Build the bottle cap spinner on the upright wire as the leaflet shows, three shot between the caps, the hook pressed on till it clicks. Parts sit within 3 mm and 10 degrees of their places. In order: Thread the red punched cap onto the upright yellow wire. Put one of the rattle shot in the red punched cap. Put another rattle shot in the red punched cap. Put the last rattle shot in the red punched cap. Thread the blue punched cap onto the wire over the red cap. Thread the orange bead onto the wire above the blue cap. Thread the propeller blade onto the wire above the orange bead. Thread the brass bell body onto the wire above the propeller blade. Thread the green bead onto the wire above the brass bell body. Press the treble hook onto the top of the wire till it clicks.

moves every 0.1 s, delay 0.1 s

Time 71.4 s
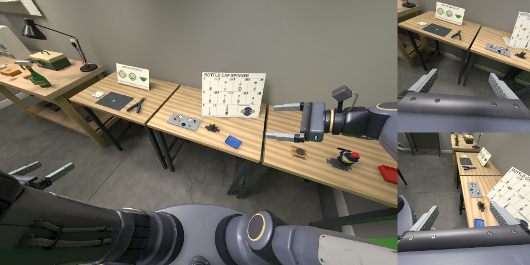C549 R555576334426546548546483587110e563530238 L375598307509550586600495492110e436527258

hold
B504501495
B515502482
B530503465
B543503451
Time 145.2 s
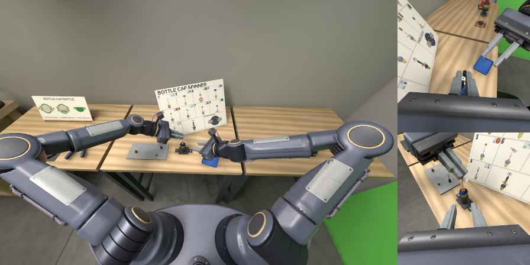C549 R491636349434557548558500581031e598567304 L474632363581556516519500402008e381568297

L500525499
L501525499
L500518499500500500500
L500510498
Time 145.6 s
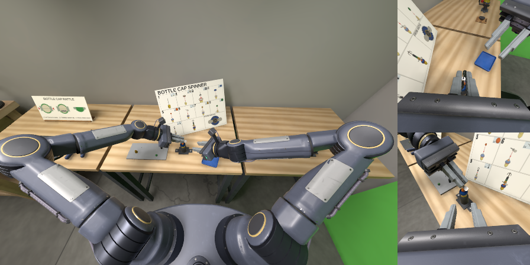C549 R491636349434557548558500581031e598567304 L474641363582556516519500402008e380573300

hold
hold
hold
hold
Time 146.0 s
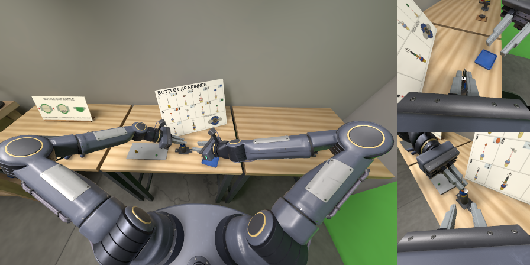C549 R491636349434557548558500581031e598567304 L474643362582556516519500402008e379575301

hold
hold
L500499499500500500519
hold
hold
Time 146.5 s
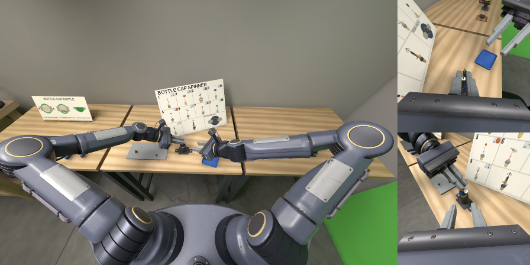C549 R491636349434557548558500581031e598567304 L474643362582556516519500402008e379575301

hold
hold
hold
L497499499
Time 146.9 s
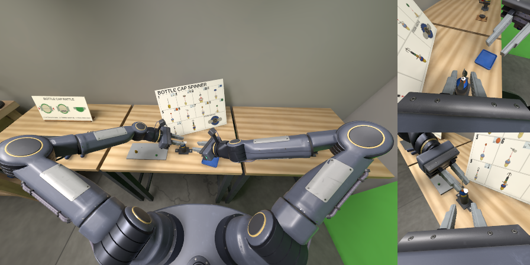C549 R491636349434557548558500581031e598567304 L474643362582556516519500402027e379575301

L487498497500499500500
L474498495500497500500
L462500495500494500500e485502473
L454503496500492500500
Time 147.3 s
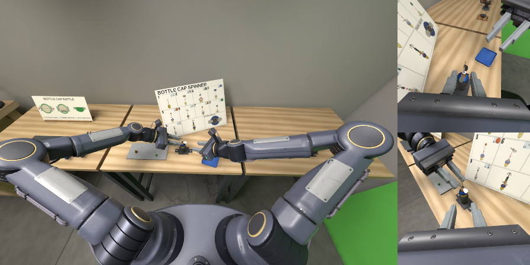C549 R491636349434557548558500581031e598567304 L468643362581556518521500402027e377574296

L451505496500490500500
L451506497500490500500
L450507497500489500500
L451508498500488500500e491504471
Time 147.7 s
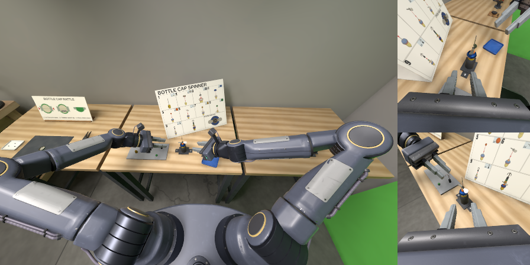C549 R491636349434557548558500581031e598568305 L447645361578556529535500406027e371575282

L451509498500488500500e492506472
L451510498500488501500e494506475
L452511498500488501500e495507479
L455512499500489500500e495508483
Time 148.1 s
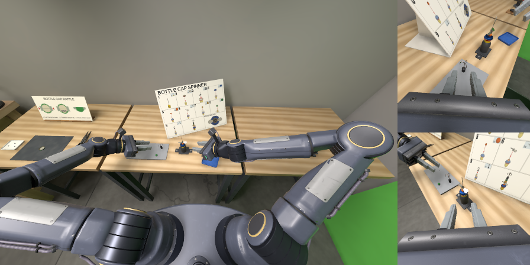C549 R491636349434557548558500581031e598567304 L425649360571556543551500414027e367576270

L460513500500489500500e495509486
L468513500500490501500e496509489
L479513500500491501500
L488511500500492500500
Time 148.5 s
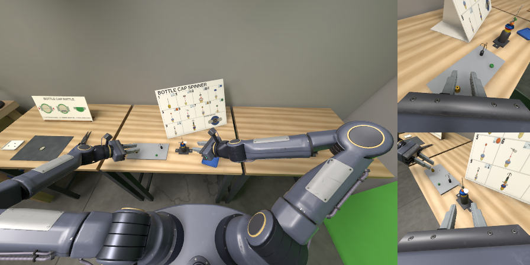C549 R491636349434557548558500581031e598567305 L407655361563556554565500424027e365580263

L496505500
hold
hold
hold
hold
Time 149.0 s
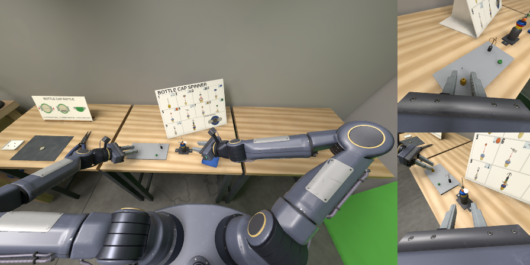C549 R491635349434557548558500581031e598567304 L404658361559556558570500428027e364582262

hold
L502499499
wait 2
L501504500
L501509500
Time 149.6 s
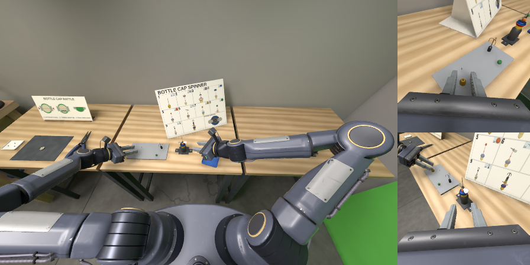C549 R491635349434557548558500581031e598567304 L404658361559556558570500428027e364582262

L501510499
L501508499
L501505499
hold
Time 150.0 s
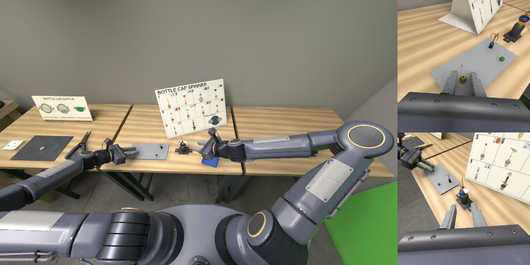C549 R491635349434557548558500581031e598567304 L404662361559556558570500428027e363585263

hold
hold
L500499499500500500484
hold
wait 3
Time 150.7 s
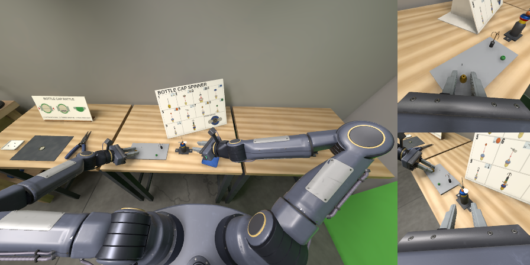C549 R491635349434557548558500581031e598567304 L404663361559556558570500428027e363586263

hold
hold
L501499499500500501495
hold
L501499499500500500500
